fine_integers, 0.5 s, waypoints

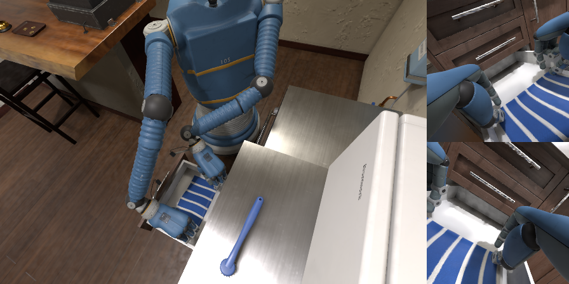R 814 -460 50, 26 22 -94, 71 61 34, 2, tips 26 54 198, 29 96 200, 10 70 119, -18 65 106. L 643 -288 50, 27 -4 -96, -86 -46 -22, 3, tips 26 -54 198, 29 -96 200, 11 -70 119, -18 -65 106. Camera 1013 -290 1109, -50 7 -86, 33 94 -11
81424,-46032,4976,12374,26896,4696,244,2615,5443,19776,2941,9563,19987,1031,6991,11910,-1848,6496,10602,64321,-28774,4998,-25683,15716,-3847,348,2641,-5359,19763,2944,-9594,19967,1088,-7000,11892,-1825,-6495,10615

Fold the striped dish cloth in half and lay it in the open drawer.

80735,-45569,6440,12449,27053,4320,276,2613,5414,19782,2933,9580,19987,1019,6992,11928,-1851,6496,10617,64406,-28402,9175,-24957,16410,-4497,351,2627,-5324,19744,2945,-9604,19960,1086,-6996,12014,-1827,-6494,10631
